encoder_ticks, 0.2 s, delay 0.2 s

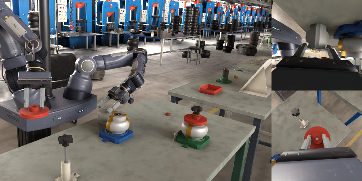R joints 34 -9 31 130 -64 39 78, 387 -350 206, 48 -41 -78, -65 -76 0, 39. L joints 56 64 69 117 -30 48 -76, 356 51 82, -20 -82 -54, 97 -24 0, 72. Torso joints 519. Base. Camera 1200 -877 554, -56 78 -29, 80 60 6
2435,1941,2398,3524,1318,2491,2939,39,2681,2782,2833,3376,1712,2589,1178,72,519,0,0,2048

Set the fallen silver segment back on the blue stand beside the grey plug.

2434,1937,2398,3525,1320,2491,2937,28,2683,2722,2859,3402,1728,2563,1227,50,519,0,0,2048
